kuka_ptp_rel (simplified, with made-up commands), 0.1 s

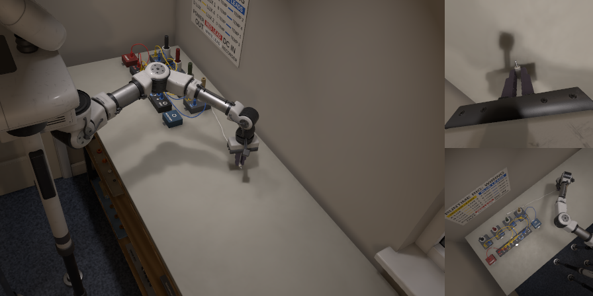R joints -26 95 101 82 -97 -80 50, 810 -148 889, 0 0 -100, -97 26 0, 11. Torso joints 663. Base. Camera 81 -1036 2047, 42 59 -69, 86 -50 10

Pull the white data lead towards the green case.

PTP_REL {A1 2.39, A2 0.31, A3 0.39, A4 -0.09, A5 -0.38, A6 0.33, A7 -2.20}
GRIP(0.4)
